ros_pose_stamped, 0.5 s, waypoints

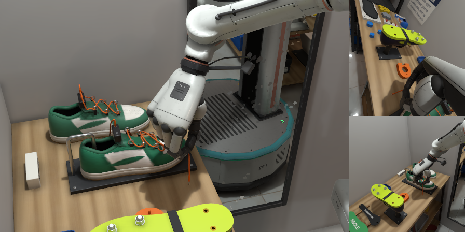R 548 -136 124, -3 -4 -100, 60 80 -6, 0, tips 26 56 156, 27 73 157, 9 64 89, -15 61 79, -31 60 72. Base. Camera 624 727 918, -5 -78 -62, -100 6 0
pose: {position: {x: 0.5476, y: -0.1365, z: 0.1239}, orientation: {x: -0.317, y: -0.948, z: 0.027, w: 0.009}}
gripper: {position: 0.0000}
thumb: {thumb_x: 0.0260, thumb_y: 0.0556, thumb_z: 0.1555}
index: {index_x: 0.0266, index_y: 0.0727, index_z: 0.1568}
middle: {middle_x: 0.0094, middle_y: 0.0639, middle_z: 0.0887}
ring: {ring_x: -0.0147, ring_y: 0.0611, ring_z: 0.0790}
little: {little_x: -0.0313, little_y: 0.0597, little_z: 0.0716}
base: {forward: 0.0000, left: 0.0000, turn_left: 0.000}

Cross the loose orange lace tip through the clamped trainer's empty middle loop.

pose: {position: {x: 0.5795, y: -0.1292, z: 0.0706}, orientation: {x: -0.316, y: -0.948, z: 0.026, w: 0.006}}
gripper: {position: 0.0004}
thumb: {thumb_x: 0.0260, thumb_y: 0.0716, thumb_z: 0.1465}
index: {index_x: 0.0296, index_y: 0.0576, index_z: 0.1468}
middle: {middle_x: 0.0093, middle_y: 0.0640, middle_z: 0.0892}
ring: {ring_x: -0.0150, ring_y: 0.0616, ring_z: 0.0785}
little: {little_x: -0.0302, little_y: 0.0589, little_z: 0.0725}
base: {forward: -0.0001, left: -0.0001, turn_left: 0.000}
